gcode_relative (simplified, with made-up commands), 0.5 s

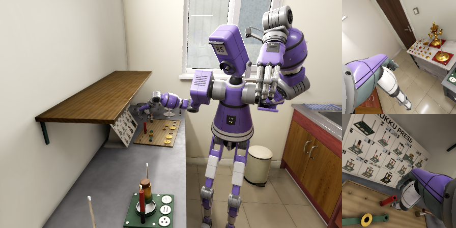R -28 -660 141, -8 -2 -100, 1 -100 2, 38, tips 15 20 124, 23 73 125, 6 73 126, -10 40 66. L 585 121 620, 0 0 -100, -100 0 0, 96, tips 15 12 123, 21 -106 124, 4 -106 125, -13 -107 122. Base. Camera 1240 104 783, -85 -36 -38, -39 92 0

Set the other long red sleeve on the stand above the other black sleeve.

T1 G91 G1 X-4.7 Y-1.6 Z-2.7 A0.0 B0.1 C-0.3 S37.5
